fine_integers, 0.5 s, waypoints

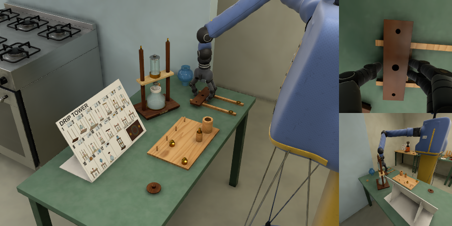R 664 -476 30, -1 0 -100, -100 5 1, 62, tips 0 -44 177, 15 40 178, -15 40 178. Base. Camera 11 1191 1136, 38 -73 -57, -89 -46 0
66425,-47573,3023,21663,-22694,-137,6181,0,-4402,17688,1517,4048,17807,-1517,4010,17796,0,0,0

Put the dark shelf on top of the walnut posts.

66394,-47583,3100,21664,-22713,58,3740,0,-1918,17121,1517,2157,17439,-1517,2118,17454,-10,76,-2
